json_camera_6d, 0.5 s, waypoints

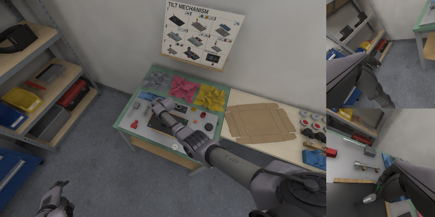R -45 11 1001, 0 50 86, -58 -70 41, 9, tips 15 34 124, 21 58 125, 5 59 125, -12 43 56, -28 40 51. L -447 408 664, 0 50 87, 58 71 -41, 96, tips 15 12 123, 26 -105 124, 5 -106 125, -16 -106 122, -40 -102 103. Base. Head -36 60. Camera 1668, 0 -50 -87
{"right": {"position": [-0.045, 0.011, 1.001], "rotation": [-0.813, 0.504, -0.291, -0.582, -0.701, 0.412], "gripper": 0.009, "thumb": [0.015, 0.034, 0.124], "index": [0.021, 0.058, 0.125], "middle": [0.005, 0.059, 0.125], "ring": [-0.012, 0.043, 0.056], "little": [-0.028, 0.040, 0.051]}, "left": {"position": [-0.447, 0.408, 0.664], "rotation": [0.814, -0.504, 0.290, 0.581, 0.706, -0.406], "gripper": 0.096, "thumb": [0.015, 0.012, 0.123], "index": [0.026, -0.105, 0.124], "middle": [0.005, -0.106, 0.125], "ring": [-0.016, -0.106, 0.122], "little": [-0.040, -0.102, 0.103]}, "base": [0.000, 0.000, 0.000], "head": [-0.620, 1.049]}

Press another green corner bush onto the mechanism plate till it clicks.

{"right": {"position": [-0.045, 0.010, 1.002], "rotation": [-0.813, 0.504, -0.292, -0.582, -0.701, 0.413], "gripper": 0.000, "thumb": [0.015, 0.048, 0.120], "index": [0.021, 0.053, 0.124], "middle": [0.005, 0.053, 0.122], "ring": [-0.012, 0.042, 0.056], "little": [-0.027, 0.040, 0.051]}, "left": {"position": [-0.448, 0.408, 0.664], "rotation": [0.814, -0.504, 0.290, 0.581, 0.706, -0.405], "gripper": 0.096, "thumb": [0.015, 0.012, 0.123], "index": [0.026, -0.105, 0.124], "middle": [0.005, -0.106, 0.125], "ring": [-0.016, -0.106, 0.122], "little": [-0.040, -0.102, 0.103]}, "base": [0.000, 0.000, 0.000], "head": [-0.618, 1.049]}
